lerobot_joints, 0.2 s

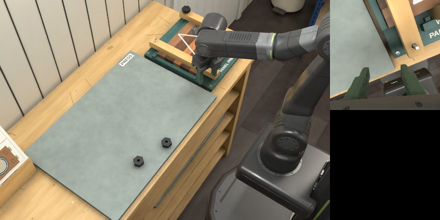R joints -14 5 100 0 75 34, 391 14 103, 0 -1 -100, -34 -94 1, 52. Torso joints 305. Base. Camera -26 854 1175, 34 -48 -81, -82 -58 0
{"j1.pos": -14.1, "j2.pos": 5.3, "j3.pos": 99.9, "j4.pos": -0.5, "j5.pos": 74.9, "j6.pos": 33.8, "grip.pos": 48, "t1.pos": 305.5, "forward.pos": 0.0, "left.pos": 0.0, "turn_left.pos": 0.0}

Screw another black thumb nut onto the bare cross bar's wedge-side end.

{"j1.pos": -25.2, "j2.pos": 6.1, "j3.pos": 99.5, "j4.pos": 0.2, "j5.pos": 74.1, "j6.pos": 18.7, "grip.pos": 48, "t1.pos": 305.5, "forward.pos": 0.0, "left.pos": 0.0, "turn_left.pos": 0.0}
